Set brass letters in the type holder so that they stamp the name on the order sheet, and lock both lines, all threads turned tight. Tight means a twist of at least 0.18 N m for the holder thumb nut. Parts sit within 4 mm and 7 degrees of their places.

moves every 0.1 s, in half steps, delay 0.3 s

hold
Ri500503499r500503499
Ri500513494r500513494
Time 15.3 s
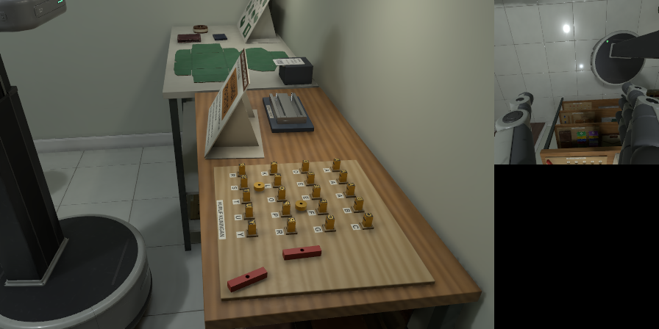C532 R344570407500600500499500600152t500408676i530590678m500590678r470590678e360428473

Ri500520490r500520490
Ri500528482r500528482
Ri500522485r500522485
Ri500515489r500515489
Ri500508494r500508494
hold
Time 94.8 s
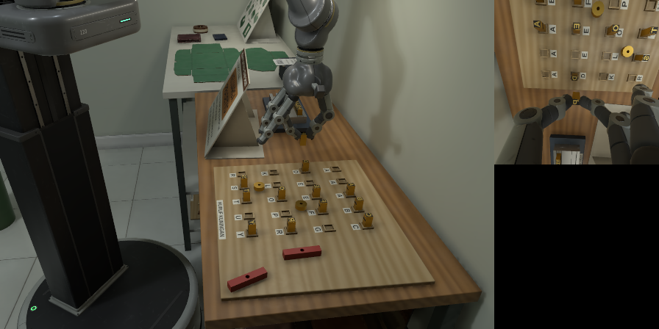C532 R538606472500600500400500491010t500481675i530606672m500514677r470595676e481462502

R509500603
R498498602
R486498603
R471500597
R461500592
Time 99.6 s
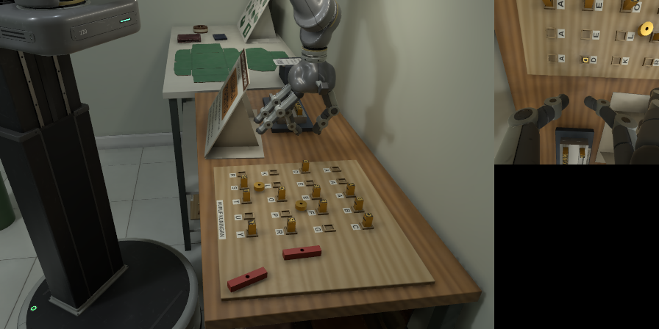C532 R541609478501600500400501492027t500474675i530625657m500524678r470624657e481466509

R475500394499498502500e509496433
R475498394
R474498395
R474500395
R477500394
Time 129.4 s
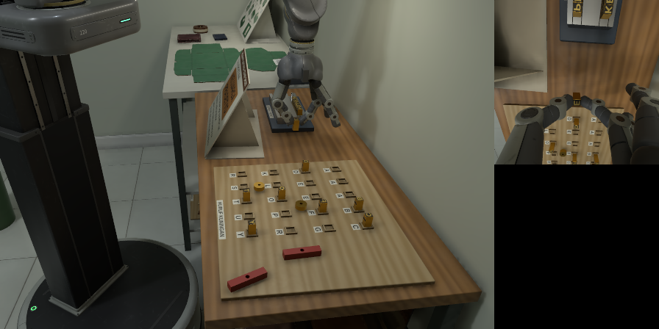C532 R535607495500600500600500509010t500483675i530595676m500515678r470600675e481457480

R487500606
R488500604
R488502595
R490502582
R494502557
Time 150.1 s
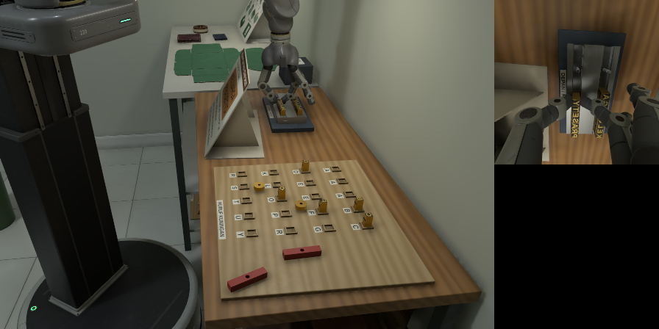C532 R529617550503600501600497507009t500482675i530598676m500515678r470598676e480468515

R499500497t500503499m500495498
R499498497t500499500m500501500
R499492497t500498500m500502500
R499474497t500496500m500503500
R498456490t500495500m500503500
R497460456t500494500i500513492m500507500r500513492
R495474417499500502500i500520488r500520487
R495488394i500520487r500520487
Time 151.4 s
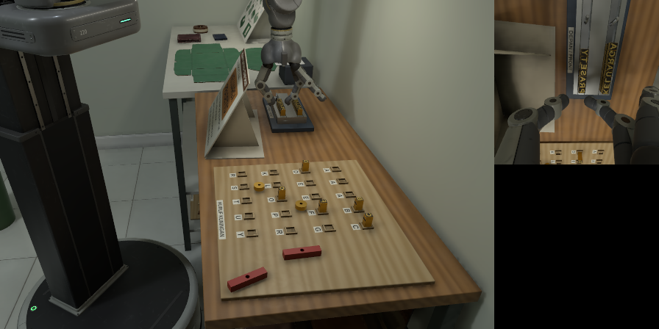C532 R527608525503600501600497507027t500474676i530618663m500524678r470621661e478457501

R494500392
R491500393
R494500392499500502500
R494500392i500501499
R494500392
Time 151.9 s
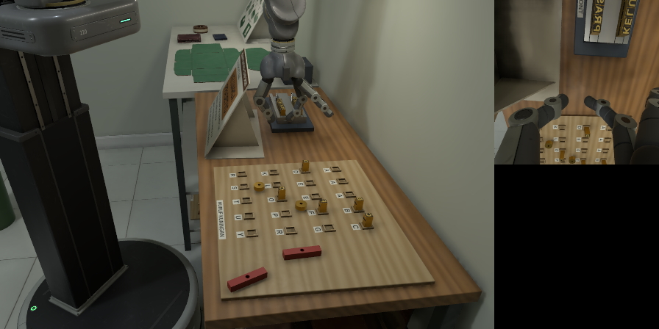C532 R526608495502600500600498508028t500473676i530624658m500524678r470624657e479453482

R494498392
R494498392499500502500i500502498
R494500392
R494502392
R493506394
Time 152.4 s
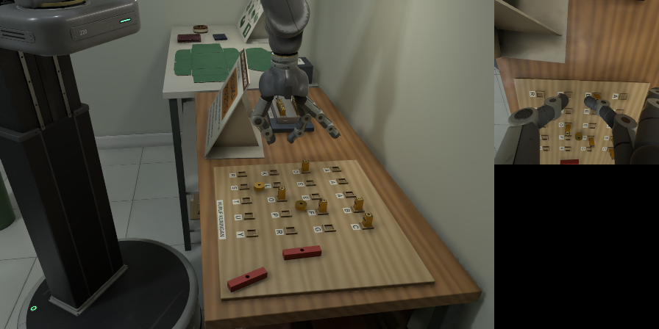C532 R524608465501600500600499509028t500473676i530623659m500524678r470625657e476452462

R493518407500498500500
R495530426
R497532456499500502500
R500526482
R499514497
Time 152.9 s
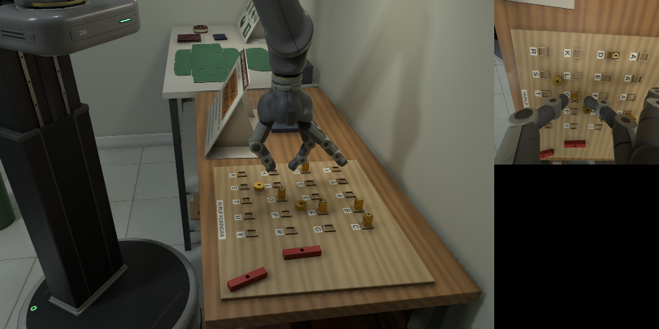C532 R522611438500600501600499510028t500473676i530623659m500524678r470625657e472456443

hold
R500500500
hold
R500502500t500505500i500502498m500496500
R499514502t500506500m500495500
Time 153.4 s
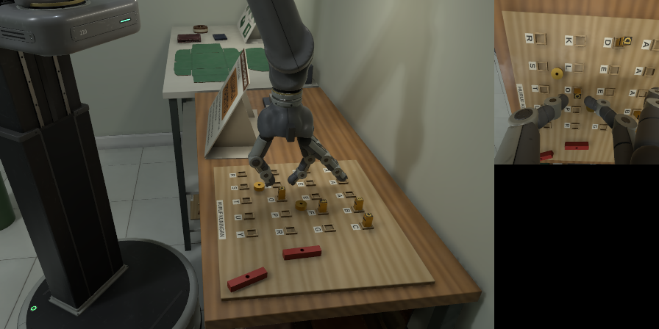C532 R522616433500600500600500509028t500473676i530623659m500524678r470625657e473461439

R499526502m500495500
R500528500t500506500m500495500
R501522498t500506500m500495500
R500514500t500506500m500495500
R500506500t500506500m500498500
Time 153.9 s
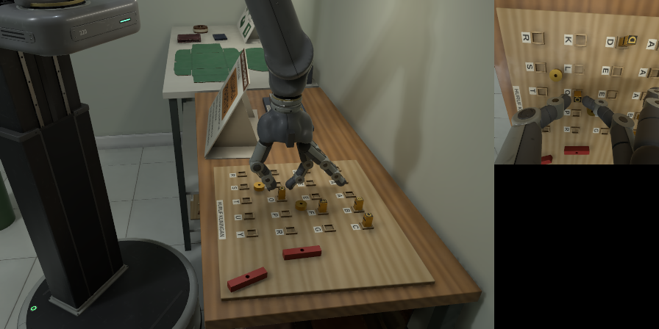C532 R522620434500600500600500510018t500478676i530622659m500520678r470625657e475463439

Rt500504498i500502498m500494497r500499502
Rt500507496i500498501m500487494r500494505
Rt500510495i500494505m500481492r500493506
R500498500i500492506r500490508
R500488500t500511496i500494505r500493506e492492494
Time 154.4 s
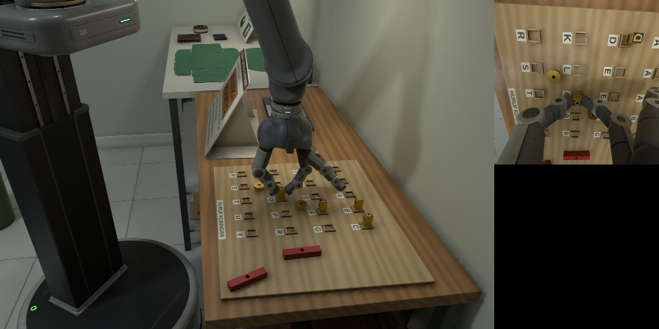C532 R522622434500600500600500509011t500483676i530621660m500517678r470625657e476465439

R499474502i500495503r500495503
R499452511i500498501r500497502
R502436528i500498501r500497502
R505442561i500494503r500494504
R505460588i500494504r500496503
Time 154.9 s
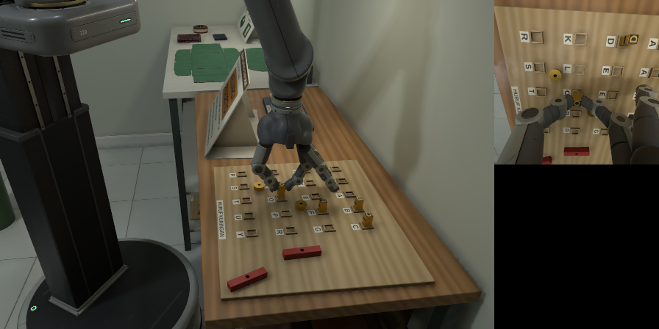C532 R522618434500600500600500509010t500483676i530609669m500516678r470609669e475464439

R507480602i500494504r500498501
R507492606i500494503
R504500607i500498501r500502499
R505500606r500499501
R507500606i500499500
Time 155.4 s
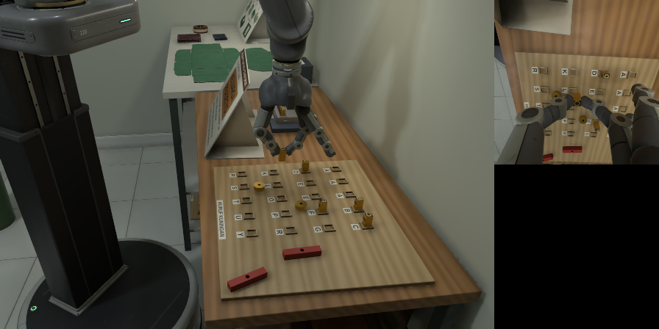C532 R523607455500600500600500509010t500483676i530603673m500516678r470605672e473453451

R507500606r500500499
R505500606
R505498606500502500500i500497501r500503498
R505498606
R504500607i500496501
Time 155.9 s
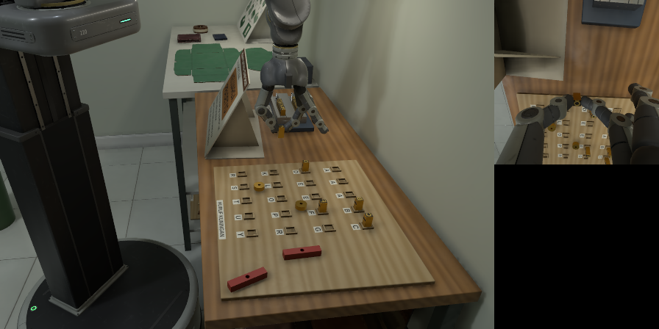C532 R525607484500600500600500509010t500483676i530599675m500516678r470604673e477452470

R507500606
R507500606
R507500606
R504500607
R505500606
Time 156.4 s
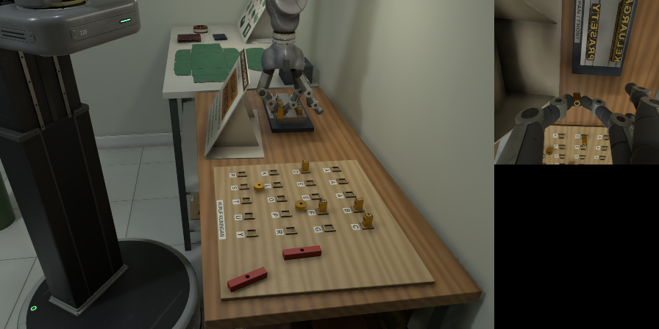C532 R527607513500600499600501508010t500483676i530594676m500516678r470605672e479454490

R506498604
R506500595501500498500
R503502582
R503504557
R502504532
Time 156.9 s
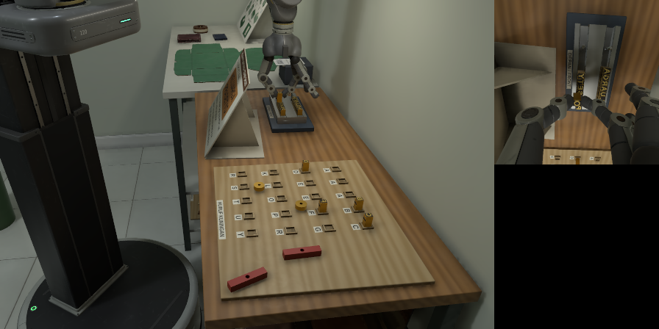C532 R528607543499600499600501508010t500483676i530594676m500516678r470605672e478460507

R502502514
hold
hold
R499500497
hold
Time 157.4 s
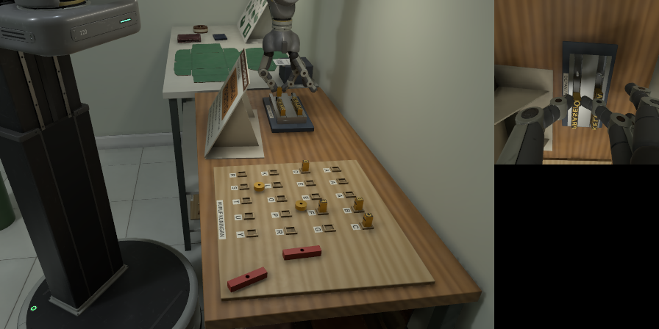C532 R529608554500600500600500508010t500483676i530594676m500516678r470605672e478464515

hold
R497512501496500496500
R496524500493498492500
R496528500494496495500
R500524500
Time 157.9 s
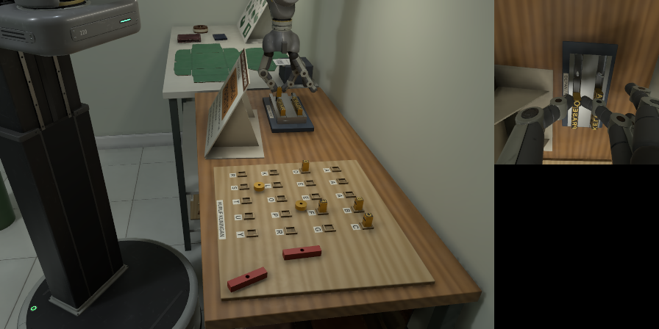C532 R529608554501600499600499508010t500483676i530594676m500516678r470605672e478464515

R502522496
R499518497
R499512497
R499508497
R500504496
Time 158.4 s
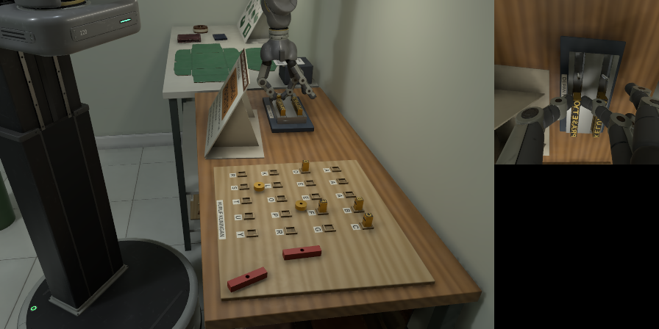C532 R529616554504600496599497510010t500483676i530594676m500516678r470605672e477468520

R500502496
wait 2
R499500497t500505498m500491497r500501499
Rt500499500m500499500r500501500e503498495
R499498497t500498500m500501500
R499492497t500497500m500503500r500502499
